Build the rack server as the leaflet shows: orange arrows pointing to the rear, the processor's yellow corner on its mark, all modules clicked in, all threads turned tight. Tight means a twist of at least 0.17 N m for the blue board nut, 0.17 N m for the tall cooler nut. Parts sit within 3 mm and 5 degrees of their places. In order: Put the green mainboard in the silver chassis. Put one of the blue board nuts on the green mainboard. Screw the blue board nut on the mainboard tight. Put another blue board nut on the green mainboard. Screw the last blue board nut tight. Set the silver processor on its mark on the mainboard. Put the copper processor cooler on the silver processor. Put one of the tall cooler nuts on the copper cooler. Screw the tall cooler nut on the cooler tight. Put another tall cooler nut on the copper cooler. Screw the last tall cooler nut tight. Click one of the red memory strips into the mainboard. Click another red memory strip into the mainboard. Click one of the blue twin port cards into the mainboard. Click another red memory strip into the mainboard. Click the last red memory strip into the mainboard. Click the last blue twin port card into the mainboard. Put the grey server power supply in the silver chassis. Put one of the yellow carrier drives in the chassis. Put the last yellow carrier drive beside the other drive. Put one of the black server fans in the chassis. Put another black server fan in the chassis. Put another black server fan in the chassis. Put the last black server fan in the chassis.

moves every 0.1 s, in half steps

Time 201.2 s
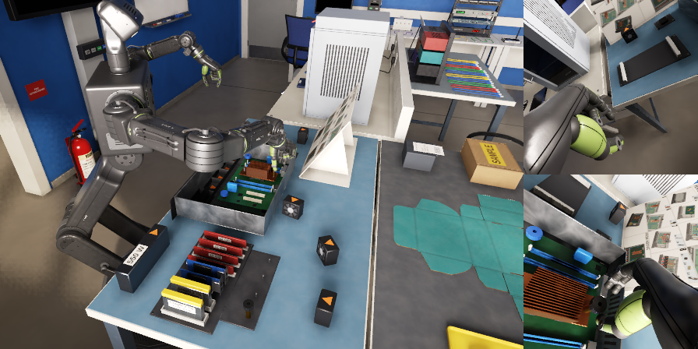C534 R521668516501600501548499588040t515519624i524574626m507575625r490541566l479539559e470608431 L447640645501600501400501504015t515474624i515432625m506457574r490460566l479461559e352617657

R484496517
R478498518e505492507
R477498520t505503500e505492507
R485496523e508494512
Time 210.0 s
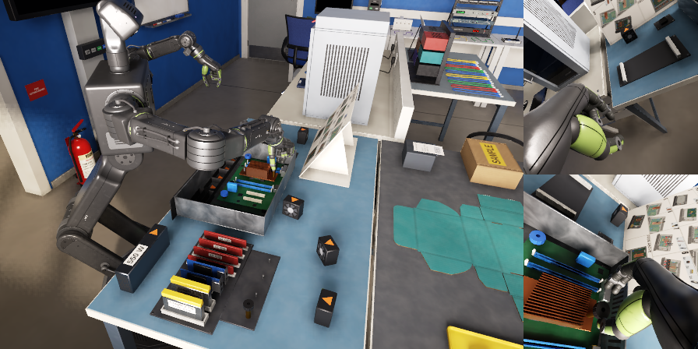C534 R518668518501600501548499588045t511515625i524574626m507575625r490541566l479539559e470607432 L447640644501600501400501505015t515474624i515432625m506457574r490460566l479461559e352617657

R487496524t506506500e506494510
R496496526
R510496521t504511499
R520496513t501512499
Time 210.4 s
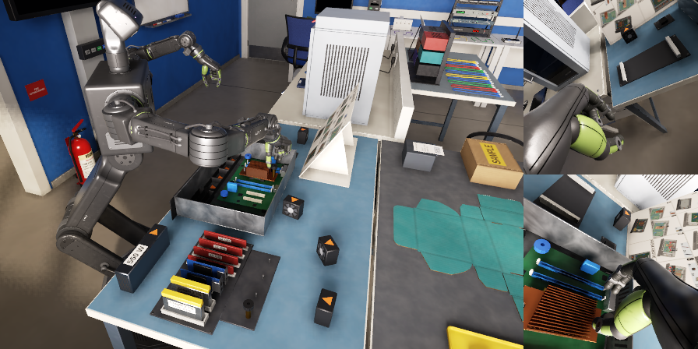C534 R517668522501600501548499588046t519514625i524574626m507575625r490541566l479539559e472606435 L446640645501600501400501504015t515474624i515432625m506457574r490460566l479461559e352617657

R526496504t498512498
R530496494t495509499
R531494488t492504499
R528492486t492499500
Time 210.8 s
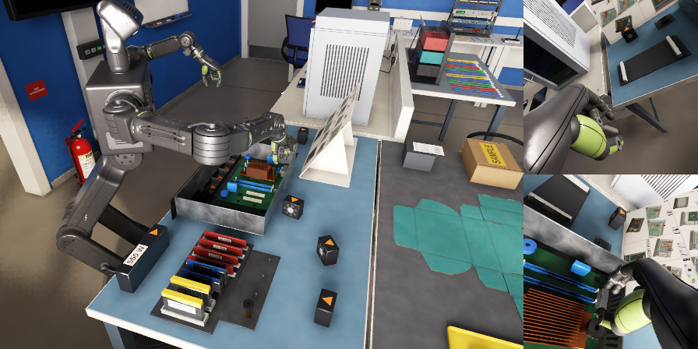C534 R523668523501600501548499588033t517527623i524574626m507575625r490541566l479539559e473607437 L447641645501600500400501504015t515474624i515432625m506457574r490460566l479461559e352617657

R515488477t496496500
R501488467t499494501
R482498469t501494501
R469510481
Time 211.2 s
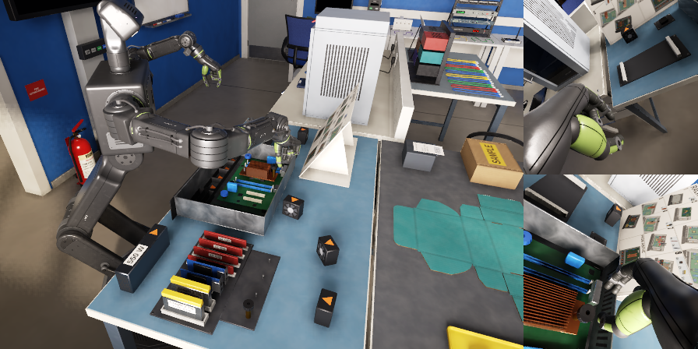C534 R524666518501600501548499588038t514521624i524574626m507575625r490541566l479539559e471607433 L447640645501600501400501504015t515474624i515432625m506457574r490460566l479461559e352617657

R470510497
R477504511e500494500
R478500518t502500500e503492505
R479498522t505502500e505496507
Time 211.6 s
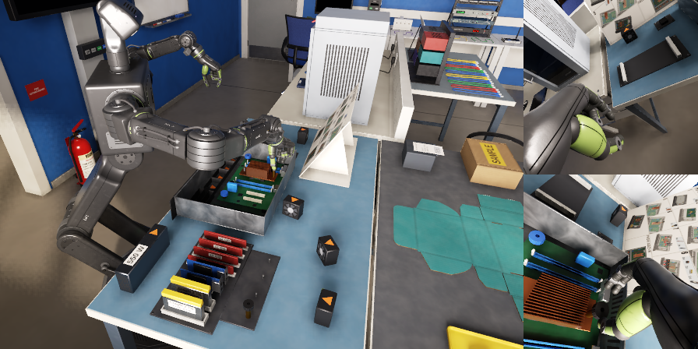C534 R519668518501600501548499588044t510515624i524574626m507575625r490541566l479539559e470607432 L447640645501600501400501505015t515474624i515432625m506457574r490460566l479461559e352617657

R485498523t507505500e506496510
R497496524t507509500
R509496523t505511500
R517496514t502512500
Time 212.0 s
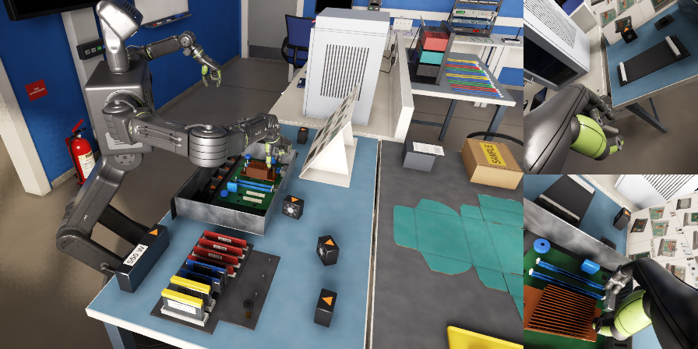C534 R517668522501600501548499588046t519514625i524574626m507575625r490541566l479539559e472606435 L446640645501600501400501504015t515474624i515432625m506457574r490460566l479461559e352617657

R526496504t498511499
R530496494t495509499
R531494488t492504499
R528492486t492499500
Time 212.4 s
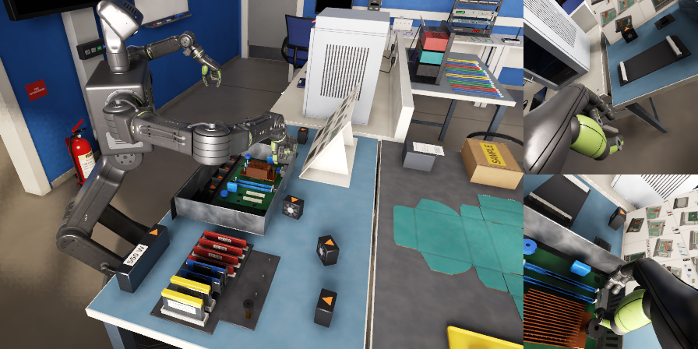C534 R523667523501600501548499588033t518526624i524574626m507575625r490541566l479539559e473607437 L447641645501600500400501504015t515474624i515432625m506457574r490460566l479461559e352617657

R515488479t496495500
R501488467t499494501
R482498469
R469510481t501497500
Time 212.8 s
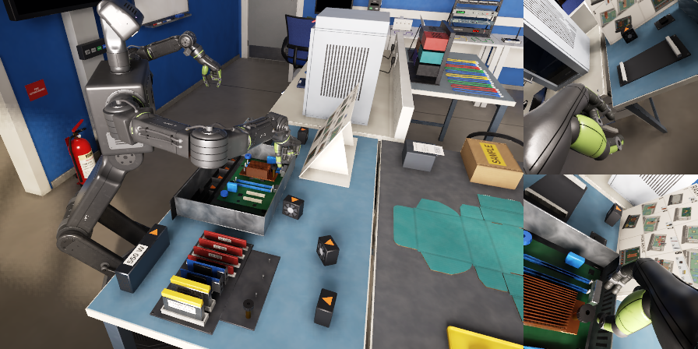C534 R524666518501600501548499588039t514521625i524574626m507575625r490541566l479539559e471607433 L447640645501600501400501505015t515474624i515432625m506457574r490460566l479461559e352617657

R470510497
R475504511
R478500518t502500500e503492505
R479498522t505502500e505492507
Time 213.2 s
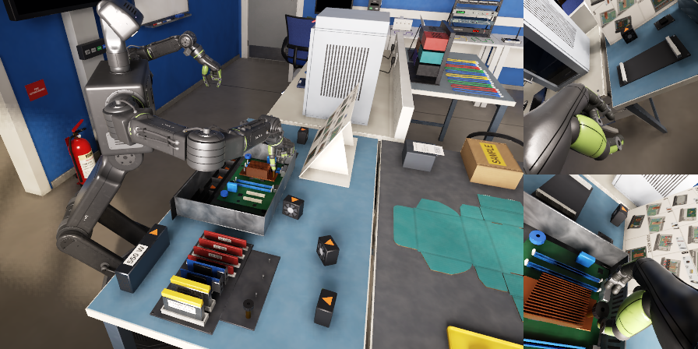C534 R518668518501600501548499588044t511515624i524574626m507575625r490541566l479539559e470607432 L447640644501600501400501505015t515474624i515432625m506457574r490460566l479461559e352617657

R487498524t506505500e509496514
R497496524t506508500e511498517
R510494521t504510500e511498517
R519496515t501512500e511502517
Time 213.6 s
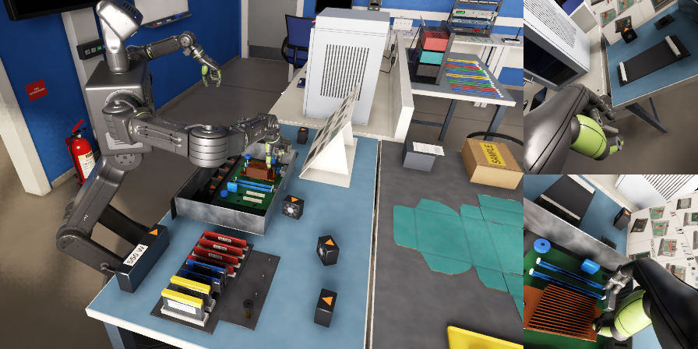C534 R517668522501600500548499588047t519513625i524574626m507575625r490541566l479539559e472606434 L446640645501600501400501504015t515474624i515432625m506457574r490460566l479461559e352617657

R525496506t499513499e508502512
R529496496t495512499e506502510
R535494491t491511498e504500509 Le502504500
R536490487t489508499
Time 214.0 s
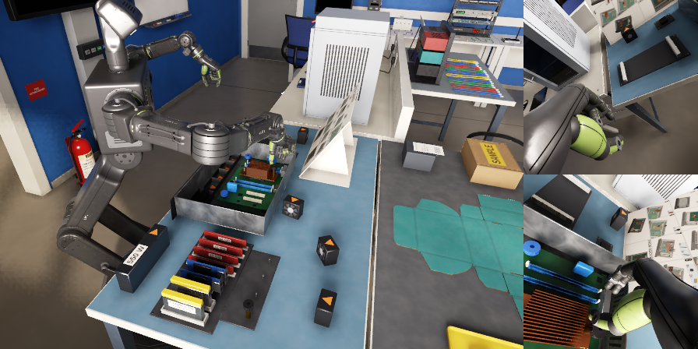C534 R521668524500600501548499588039t529520624i524574626m507575625r490541566l479539559e473607437 L446640645501600501400501504015t515474624i515432625m506457574r490460566l479461559e351617657

R528486474t484507499
R519484459t482504499
R487502466t495495500
R469510481t500493501
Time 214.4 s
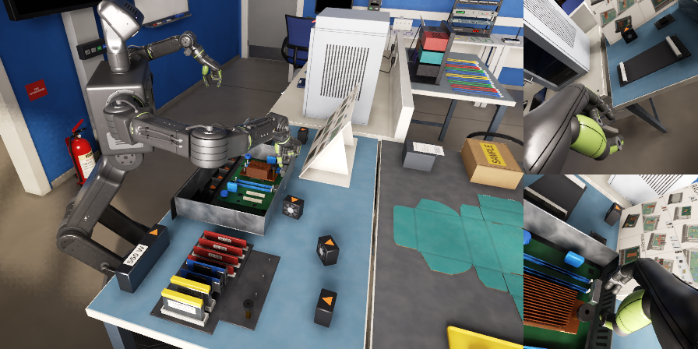C534 R524667517501600501548499587033t512526623i524574626m507575625r490541566l479539559e471607433 L447640645501600501400501505015t515474624i515432625m506457574r490460566l479461559e352617657

R467508499t503493501
R473502512
R477498520
R481498520t505502500
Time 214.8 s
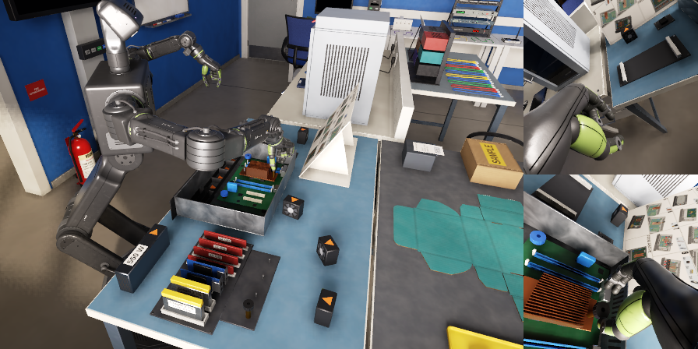C534 R518668518502600501548499588044t510515624i524574626m507575625r490541566l479539559e470607432 L447640645501600501400501505015t515474624i515432625m506457574r490460566l479461559e352617657

R485498523t507505500
R492496527t510508500
R507496522t506511500
R519496516t503512500e512492521
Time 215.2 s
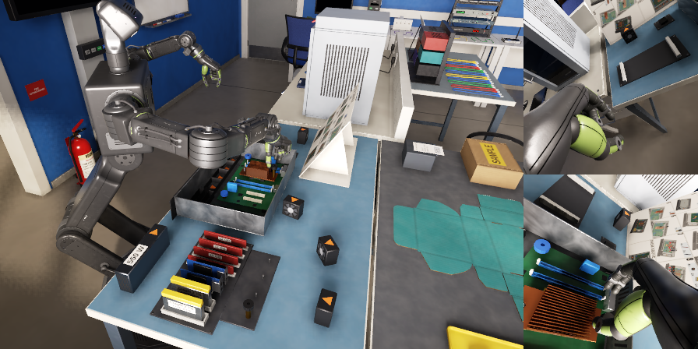C534 R517668522501600501548499588046t520514625i524574626m507575625r490541566l479539559e472607434 L446640645501600501400501504015t515474624i515432625m506457574r490460566l479461559e352617657

R526498504t499511499
R528498492t496507499
R531492488t493503499
R527490488t493498500
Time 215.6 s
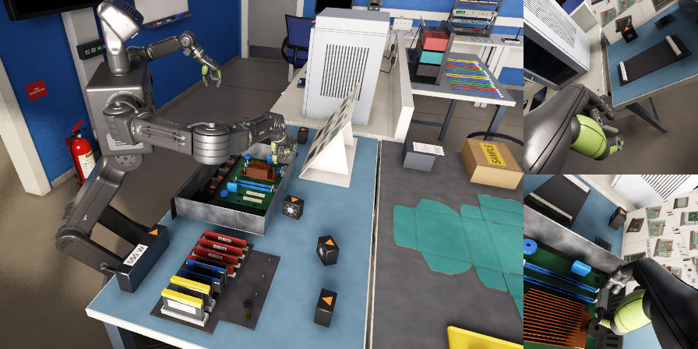C534 R523667523501600501548499588033t519527624i524574626m507575625r490541566l479539559e473607437 L447640645501600501400501504015t515474624i515432625m506457574r490460566l479461559e352618657

R515480479t496495501
R501474469t498494501
R497480477
R498492489t500497500
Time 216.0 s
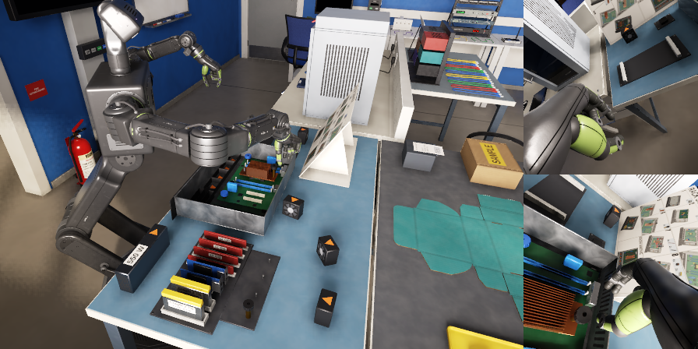C534 R525664518501600501548499588038t515521624i524574626m507575625r490541566l479539559e471606434 L447640645501600501400501505015t515474624i515432625m506457574r490460566l479461559e352618657

hold
hold
hold
hold
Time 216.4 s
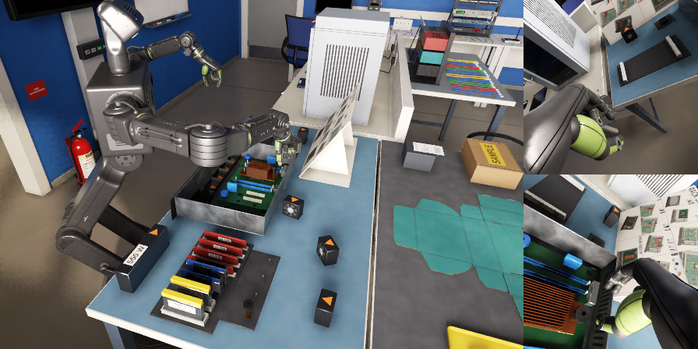C534 R525664518501600501548499588040t515520624i524574626m507575625r490541566l479539559e472606434 L447640645501600501400501504015t515474624i515432625m506457574r490460566l479461559e352618657

R493500496502504500500t500503500i500498500m500498500
R487502493502508500500t501508499i500495499m500496499r500500499l500501499
R479506491500514500500t500503500i500498500m500498500r500499500l500501500
R474510488500520500500t501509499i500495499m500495499r500500498l500500499
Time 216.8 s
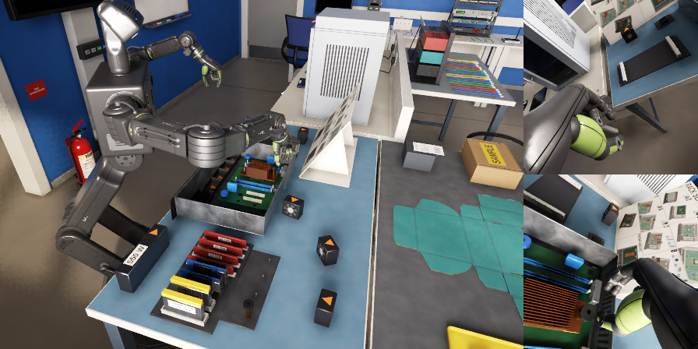C534 R522665517501600501553499585031t515525624i524571625m507572625r490541565l478539559e470606432 L447640645501600501400501505015t515474624i515432625m506457574r490460566l479461559e352618657

R472512488500522500500t500498500i500501500m500500501r500500501l500500501
R474512488500522500500
R478514489500518500500t500493501
R481516492500512502500t502489503
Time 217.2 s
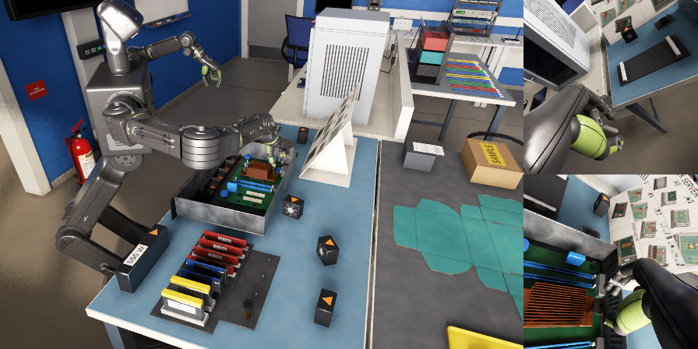C534 R518666515502600502566497575024t512533621i524571625m507571626r490540566l478539560e468605429 L447640645501600501400501504015t515474624i515432625m506457574r490460566l479461559e352618657

R485514493t504485503
R487514493t506482504
Rt507479504
Rt508476504
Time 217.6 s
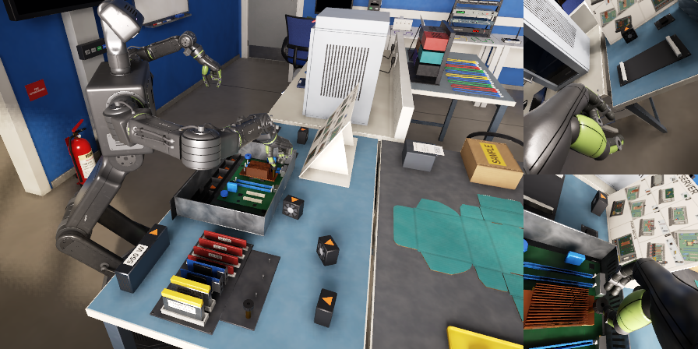C534 R518666515502600502567497574022t511534621i524572625m507571626r490540566l478539560e468605428 L447641645501600501400501504015t515474624i515432625m506457574r490460566l479461559e352618657

Rt506488504i500496500m500494499
Rt503498502
Rt498508499i500496500m500494499
Rt498509499i500496500m500495500
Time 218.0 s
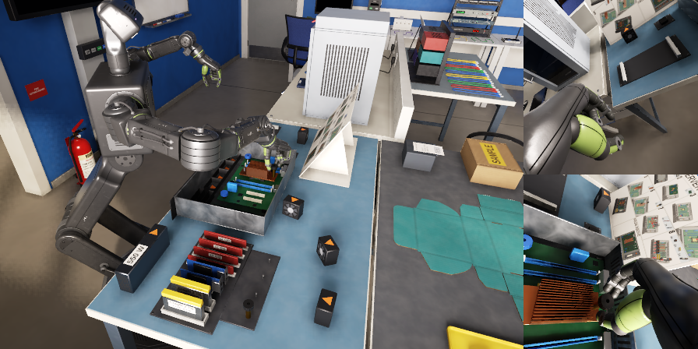C534 R516668515501600501568499574027t516525625i524567625m507565625r490540566l478539560e467606428 L447640645501600501400501505015t515474624i515432625m506457574r490460566l479461559e352618657

Rt499507499i500496500m500496500
Rt500504500i500496500m500496500
Rt500504500i500496500m499500500
Rt500499500i500496500m500501500
Rt500501500i500500499m500499500
Rt501512496i499495498m500493497r500500498l501500499
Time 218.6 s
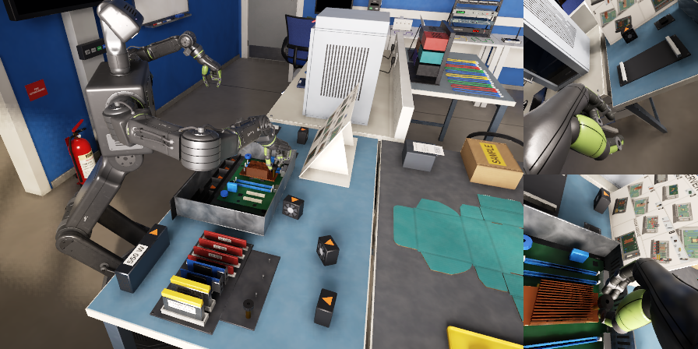C534 R516668515501600501567499574020t515528625i524563625m506563625r490540566l478539560e467606428 L447640645501600501400501504015t515474624i515432625m506457574r490460566l479461559e352618657

Rt502522493i498491497m499489496r500500497l501500497
Rt502519494i499492498m499491496
Rt502520493i499491497m500491496r500500497
Rt502521493i499490497m500491496r500500497l501500498
R498498498500502500500t502522493m500490496l501500498
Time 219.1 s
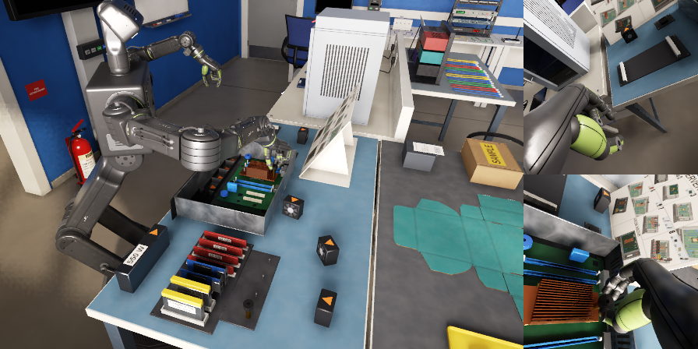C534 R516668515501600501567499574016t515531624i524562625m506561625r490540562l479539556e467606428 L447640645501600501400501505015t515474624i515432625m506457574r490460566l479461559e352618657

R498498500500506500500t502522492i498490497r500500497l500500498
R498498498500514500500t503523492m500489496l500500498
R498498498500532500500i498489496r500500497l500500498
R498498498500548500500t503523491m499488495l500501498
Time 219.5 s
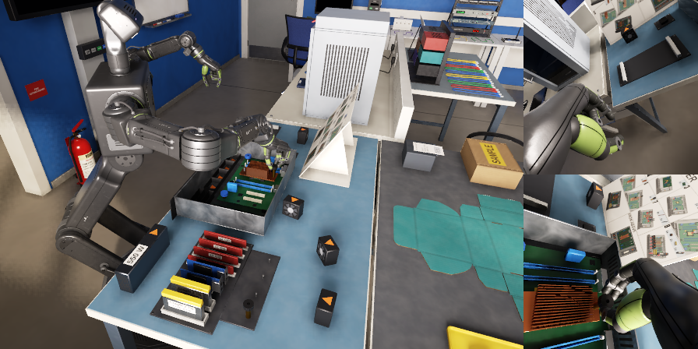C534 R516668515501600501576499565016t514531624i524562625m507562625r491540559l479540554e468606429 L447640645501600501400501504015t515474624i515432625m506457574r490460566l479461559e352618657

R498498498500560500500t505525490i497488496m499487494r499501498l500501498e516496522
R498498498500566500500t507526490i497487496m499486494
R498498498500568500500t509528489i497486495m499485493r499501499l500501499
R498498498500568500500i497487495r500501499l500501499e527496545
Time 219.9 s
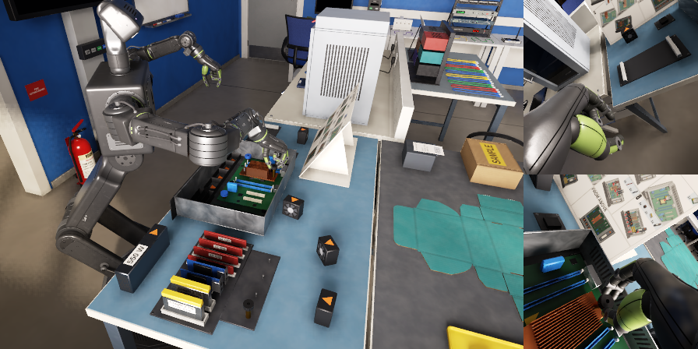C534 R516668515501600500597499523014t510532623i524561625m507562625r490541557l479541552e472606435 L447640645501600501400501504015t515474624i515432625m506457574r490460566l479461559e352618657

R497498497500568500500t512528488
R497498497500564500500r500501499
R497498497500550500500
R497498495500534502500t516528488m499484492r500502499
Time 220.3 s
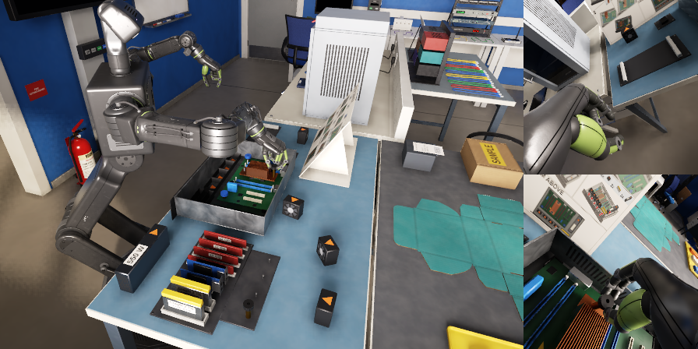C534 R516668514501600500598499479013t508533623i524561625m506561625r490542556l478542551e477606445 L447640645501600501400501505015t515474624i515432625m506457574r490460566l479461559e352619657

R497496497500518502500
R498496500t516527489i497484494m499486493
R498496500500502500500
Rt517527488
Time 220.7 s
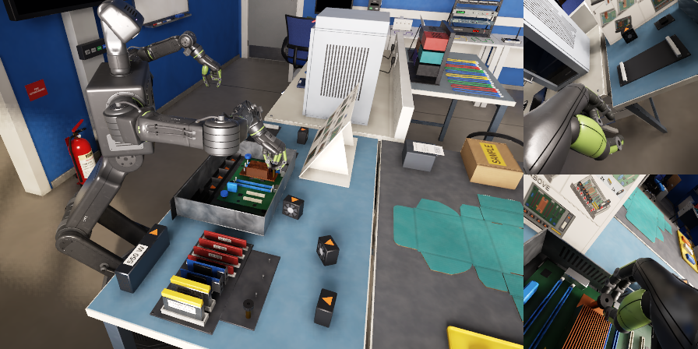C534 R516668514501600499596499472012t509534623i525562625m505559624r490543556l478542551e478606447 L447640645501600501400501505015t515474624i515432625m506457574r490460566l479461559e352619657

Rt514520493i496488496m500491496
Rt505507499i498496499m501497499
Rt500499500i500501500m501502500
Rt500497500i500503500m500504500
Rt500495500i500505500m500505500
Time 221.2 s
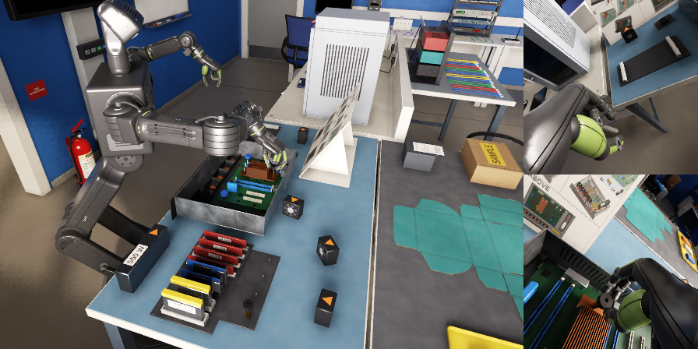C534 R516668514501600500596499472016t508532623i526564625m506561625r490543556l478542551e478606447 L447640645501600501400501504015t515474624i515432625m506457574r490460566l479461559e352619657

Rt504489501i499509500m500511501r500498504l500499501
Rt506490501i499508500m501510500r500499503l500498505
Rt506494501i499503500m501506500r500498507l500499504
Rr500499504l500499503
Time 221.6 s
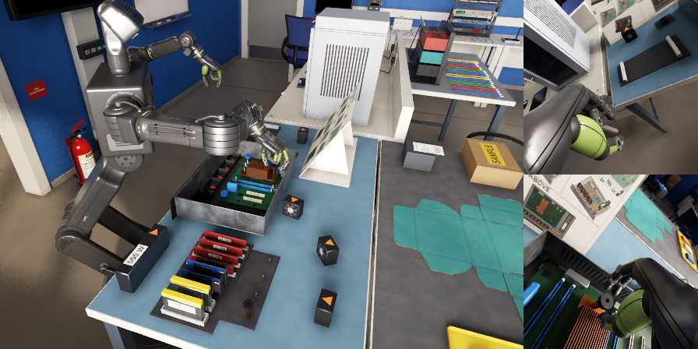C534 R516668515501600500596499471036t513522624i524573625m506572625r490542560l478540555e478606447 L447641645501600501400501504015t515474624i515432625m506457574r490460566l479461559e352619657

Rt502501500l501500502
Rr500500502
R498498498500496500500l500500502
R498498498500486500500r500500502l500500502e496494491
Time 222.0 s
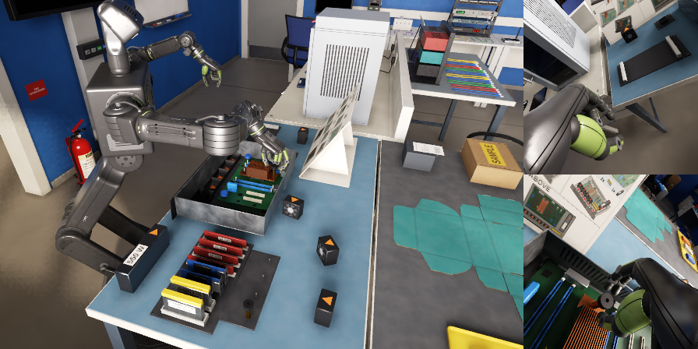C534 R516668514501600500596499472034t515522624i524571625m507572625r490541563l479540557e478606447 L447640645501600501400501504015t515474624i515432625m506457574r490460566l479461559e352619657

R498498498500464500500r500500502
R500498498500440500500l500500502
R499500496500422500500r500499501e468498440
R499498496502414500500r500499501
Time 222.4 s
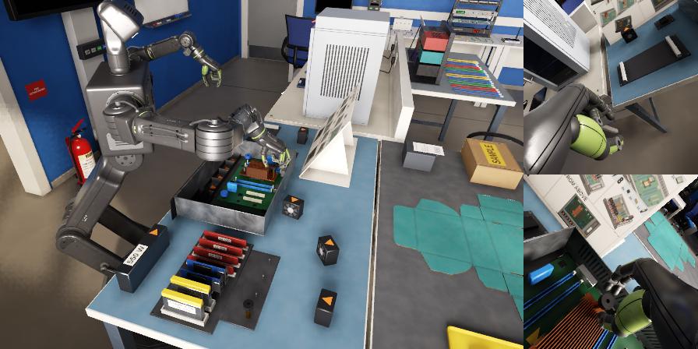C534 R516668515501600499599500513034t515522624i524571625m507572625r490541565l478540559e473605438 L447641645501600501400501505015t515474624i515432625m506457574r490460566l479461559e352618657

R498498498502414500500l501499501
R500498498502418500500
R500498498502434498500e484494480
R500496498502454498500
